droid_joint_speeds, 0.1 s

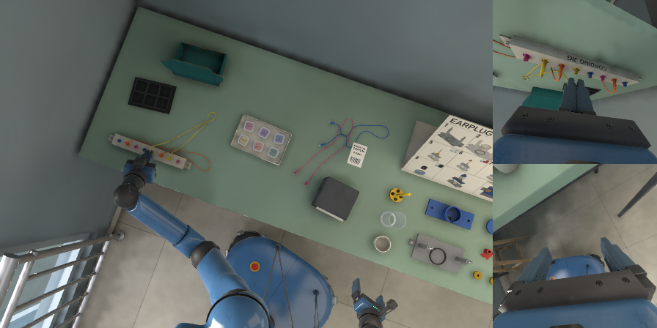R joints -8 -41 139 0 -69 -169, 298 -183 766, 48 7 -87, -2 -99 -10, 94. L joints 85 18 101 34 -94 -50, 250 719 866, 59 28 -76, -43 90 0, 5. Torso joints 587. Base. Camera 302 350 2245, 8 6 -99, 57 -82 0

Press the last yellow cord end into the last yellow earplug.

[0.00, 0.00, 0.00, 0.00, 0.00, 0.00, 0.00, 0.00, -0.02, -0.03, 0.00, 0.04, -0.03, 1.00, 0.000, 0.000, 0.000, 0.00]
